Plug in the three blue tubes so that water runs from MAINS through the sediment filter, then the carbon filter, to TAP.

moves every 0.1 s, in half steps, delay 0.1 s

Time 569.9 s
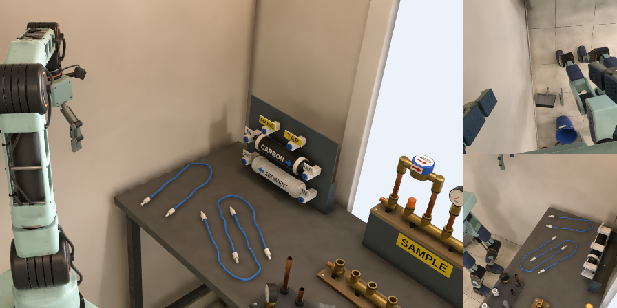C535 R401715568500600501581501442138e414633482

hold
B503501496
B510502486
B520503472
B529504458
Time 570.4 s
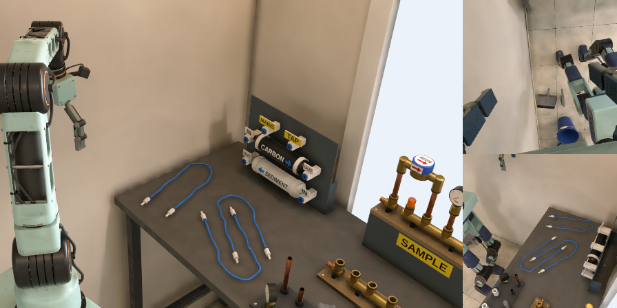C535 R405715571500600501580501440138e415633483

B538505446
B544506437
B548506432
B550506428
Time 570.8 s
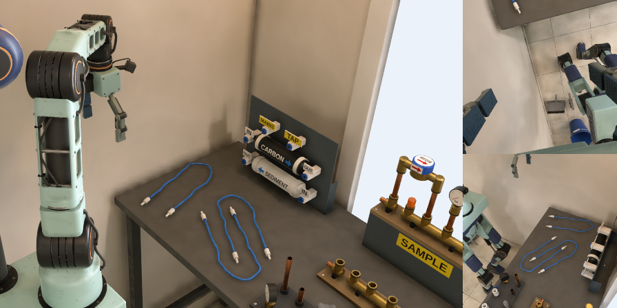C535 R437716588500600501566501425138e431633501

B551506428
B549506430
B544506436
B540506442
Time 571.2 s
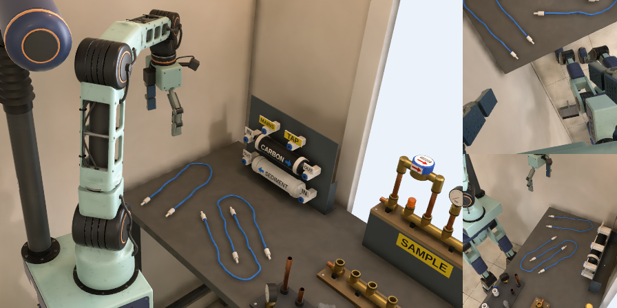C535 R471716598500600500551501414138e446633512

B533505453
B524503466
B514502480
B504501493
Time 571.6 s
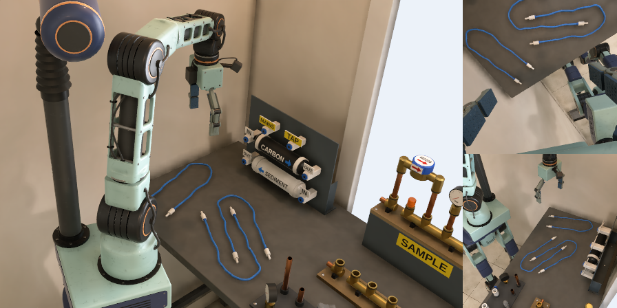C535 R495716601499600500539501408138e460633520

hold
hold
hold
hold
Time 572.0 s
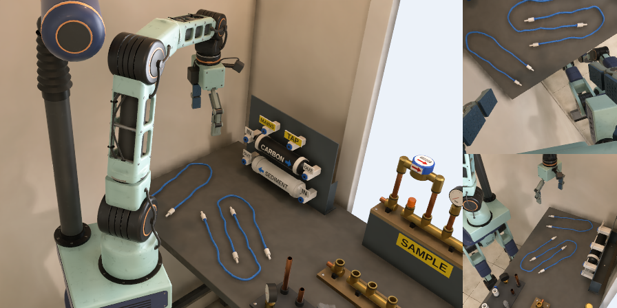C535 R495715600500600501539501408138e461633520

hold
R504510502500494500496
R510522502502486499486
R515536503500476497500
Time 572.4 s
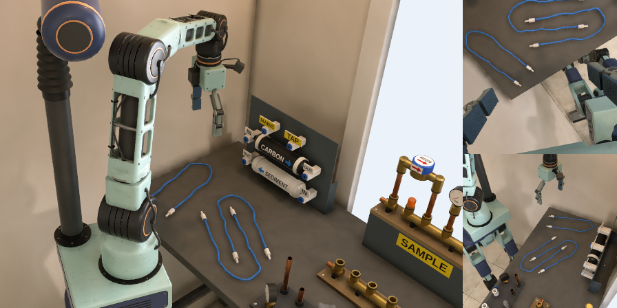C535 R496717601500600501542501409131e461633520

R518546503502470496489
R519552505503468497500
R522554505503464497486
R522554505502464496500
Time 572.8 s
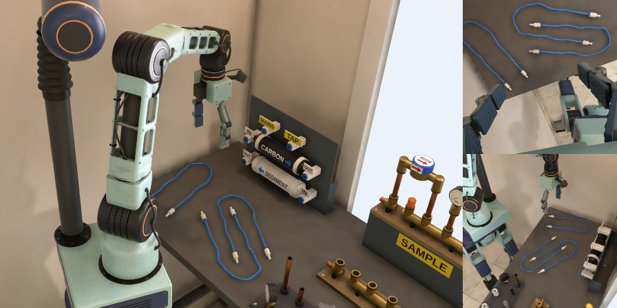C535 R500727602502600502561501421112e463634523

R521554506502466496486
R521552506503466497500
R522552505504464499486
R522554505504464499500
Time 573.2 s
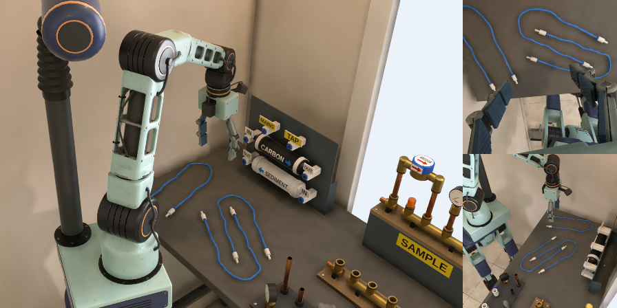C535 R505739603503600505580500441092e465635527

R522554505505464496487
R522554505505466496500
R522554505503466497487
R521554506504466499500
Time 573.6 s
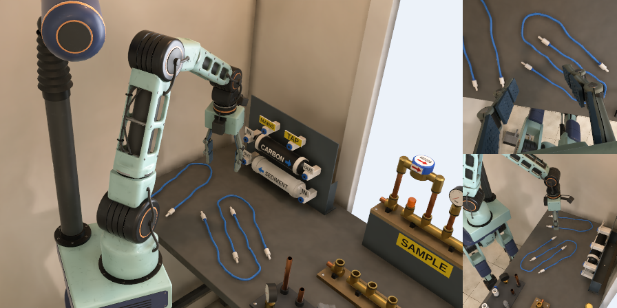C535 R510752604503600508594500465073e469637532

R521554506504464499486
R521554503504464499500
R521554506504466499487
R522554505504464499500
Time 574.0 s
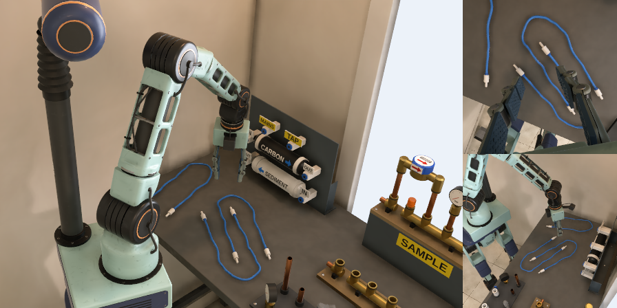C535 R514764605501599512600500491052e476640537

R522554505504464499487
R521558506506464500500
R521562506504466502491
R516564507503472500500
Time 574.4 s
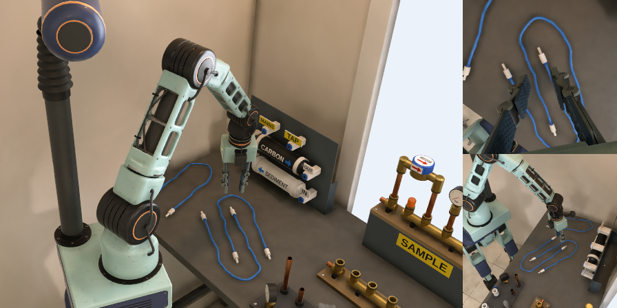C535 R520778607496599515598500521030e489647544

R509562508503480500500
R502548506
R501530504502498499500
R500512503
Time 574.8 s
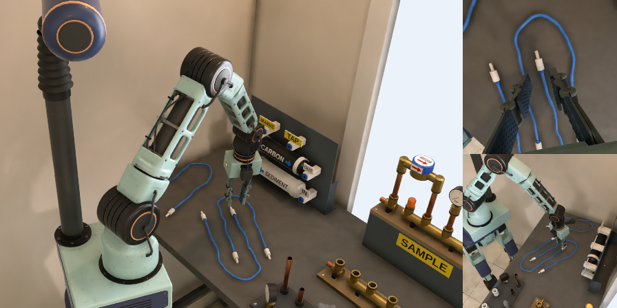C535 R521788608495599515595500530030e495652548

hold
hold
hold
R500518503
R500536506503500500500
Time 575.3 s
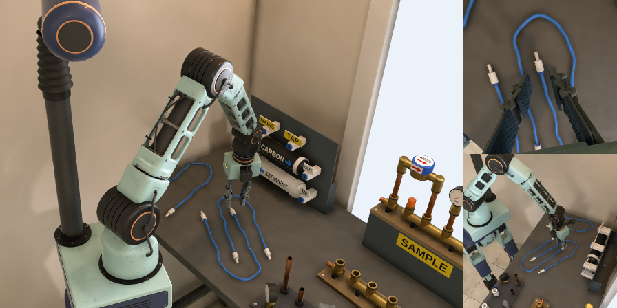C535 R521789609495599516595500530030e495653548

R499548508
R498550510503500500500
R498540510
R498526504
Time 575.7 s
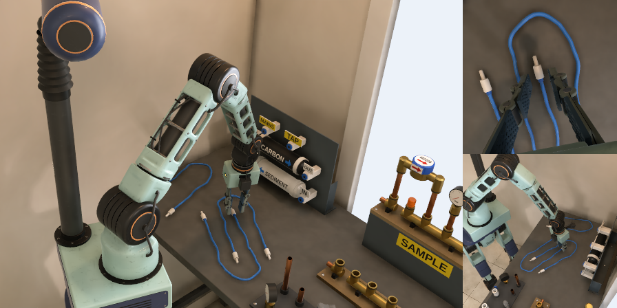C535 R521799610495598517595500530030e500659553

hold
R500504500
R500504500500500500470
hold
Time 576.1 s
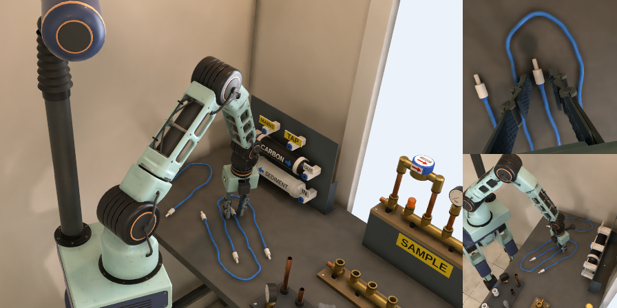C535 R520802611495598518595500530030e501661554

hold
R503502500500500500500
R500502500
hold
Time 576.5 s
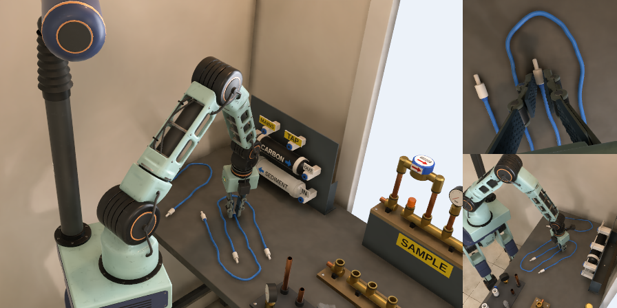C535 R521802611495598518595500530013e501661554

hold
hold
hold
hold
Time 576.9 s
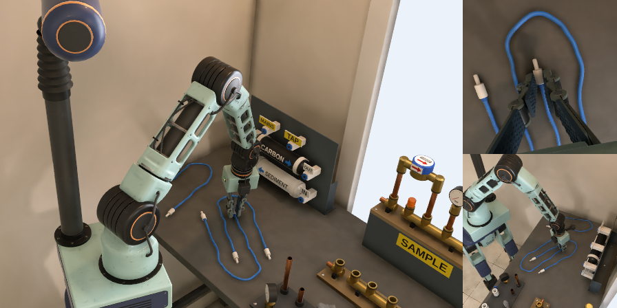C535 R521802611495598518595500530012e501661554

R500482500e489488496
R503462500500504500500e480478488
R521448500500516500500e479474484
R543450501500532500500e481478487
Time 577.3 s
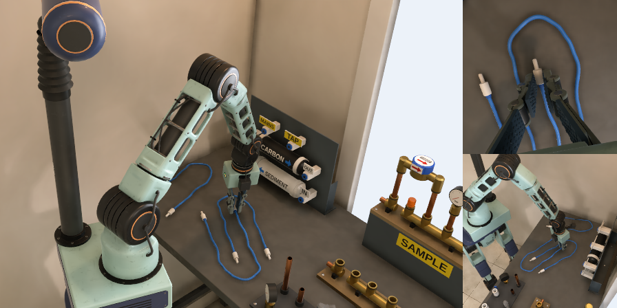C535 R521797611495598518596500528012e499658553

R565466503498548501500e490492501
R577488501500558500500e496508514
R571498495500560500500
R564492486499560498500
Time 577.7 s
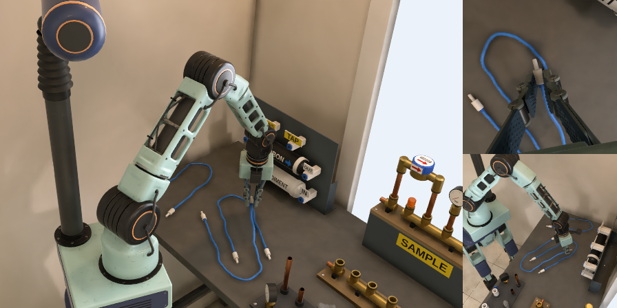C535 R535791611501598518600501491012e497657553

R552486475499560498500
R543482467500560497500
R540478464499562498500
R538480468500558500500
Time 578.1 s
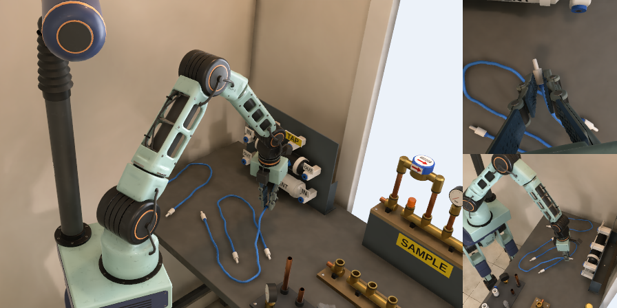C535 R547788605509598515585500447012e494656554

R545494494500540500500
R550506516499524498500
R541512523
R523508518500502500500
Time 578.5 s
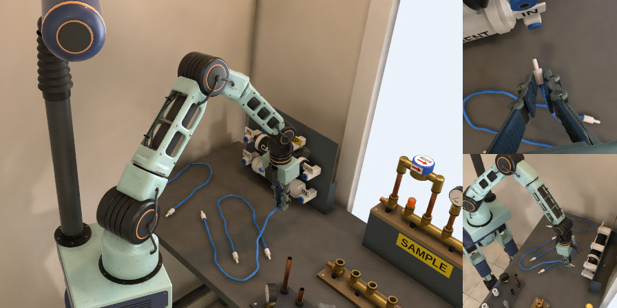C535 R556787605513599512568500426012e493659558

R509502508
hold
hold
hold
R514500504
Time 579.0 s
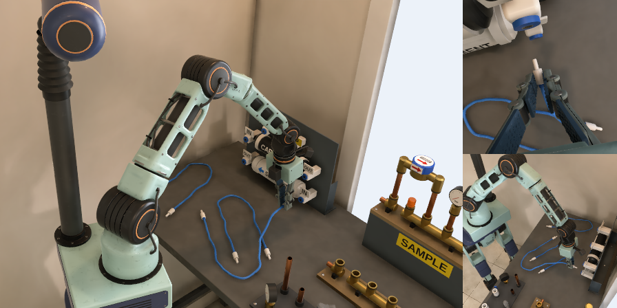C535 R558788607513598512567500426012e495661560

R526502507500502500500
R531502508
R525502511
R517500511
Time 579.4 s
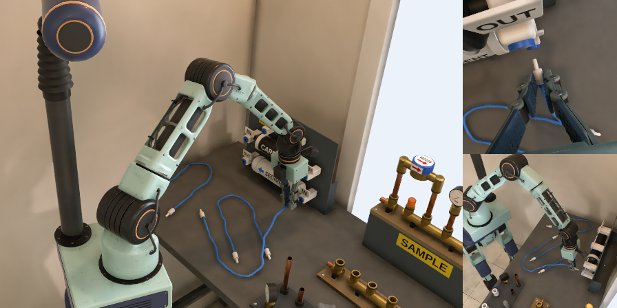C535 R563788608513599512567500426012e498665561

R516500513
R516498513500500497500
R519498516502500496500
R522494520505500493500
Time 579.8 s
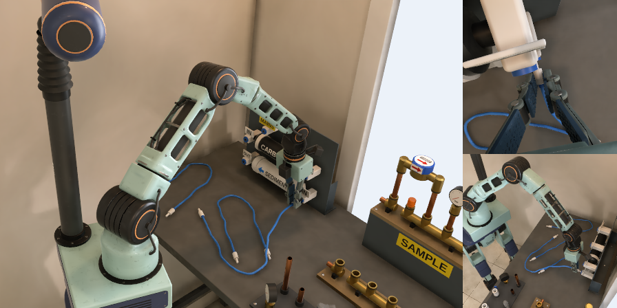C535 R566788610513599511567500426012e499667562

R528494524508500494500
R531492524509500492500
R536490530509500489500
R536490530
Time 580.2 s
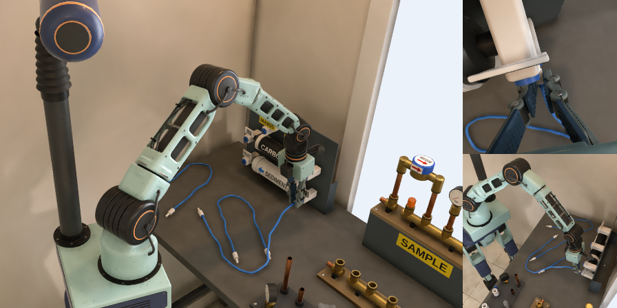C535 R567788611513598512567501426012e501668562

hold
hold
R520492517505500493500
R511494509502500496500
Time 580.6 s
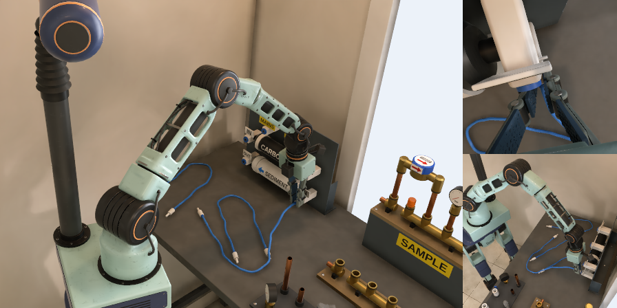C535 R568788612513598512567500426012e501669563

R503496503502502499500
R496498498498502501500
R495498497
hold
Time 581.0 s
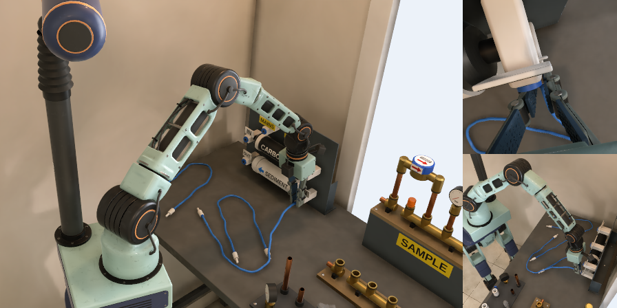C535 R568788612513598512567500425012e500668563

hold
R499498498500500500500
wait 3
R500500500
hold
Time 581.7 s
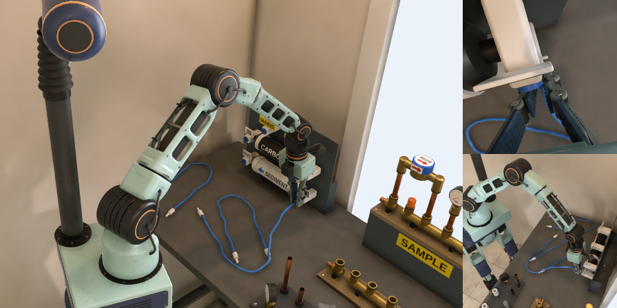C535 R568788612513598511567500425012e500668563

hold
hold
R500500500500500500517
hold
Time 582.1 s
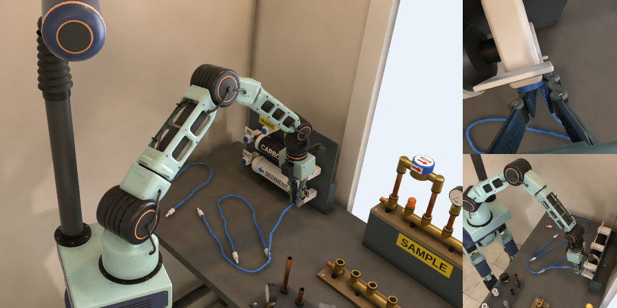C535 R568788612513598511567500425012e500668563

hold
hold
R497496497
R487480490498500501500
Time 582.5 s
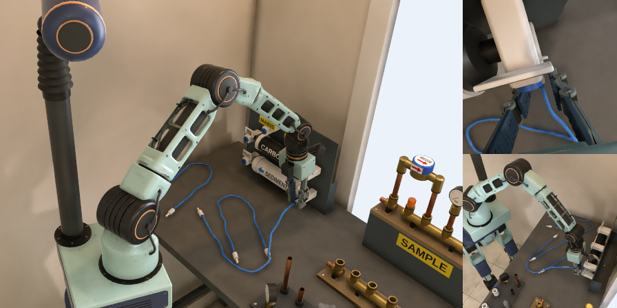C535 R568788612513598511567500425029e500668563

R473462483498496501500
R462450485500486500500
R454452492501476502500
R452462501501470502500
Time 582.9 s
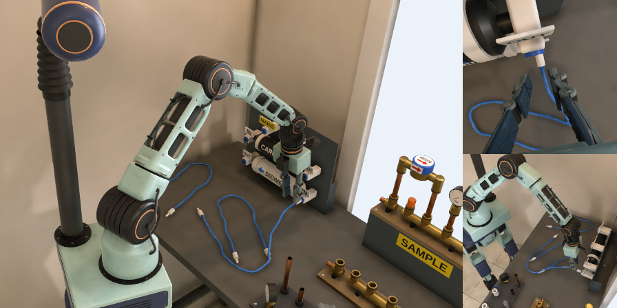C535 R560778609512598513574500433029e495659557

R454476507500466500500
R455482512500462500500
R455482512500462500500
R452484509500464500500
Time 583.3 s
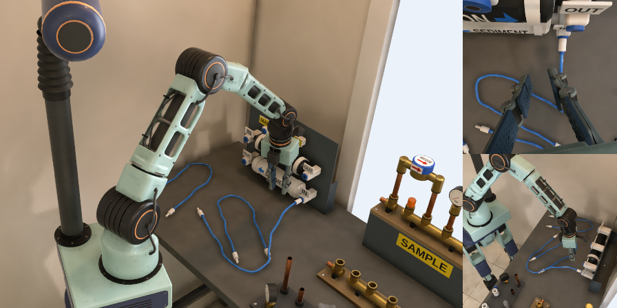C535 R551774611509598516588500452029e492654553

R448488507500464500500
R444494502501462502500
R439500499500462503500
R438504495500464500500
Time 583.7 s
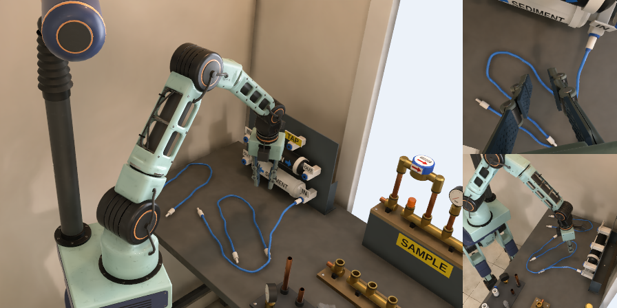C535 R540772612504598518598500478029e490650548

R433508491500464500500
R427510488501464502500
R425516485501462502500
R421520480501462502500
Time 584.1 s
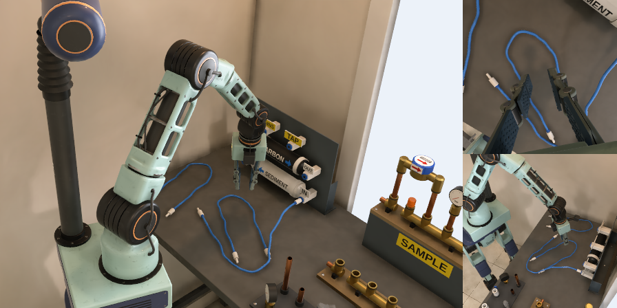C535 R522775609499598519600499510029e486646543

R420524479498462501500
R418528480498462501500
R421532483501464502500
R433540489501472502500
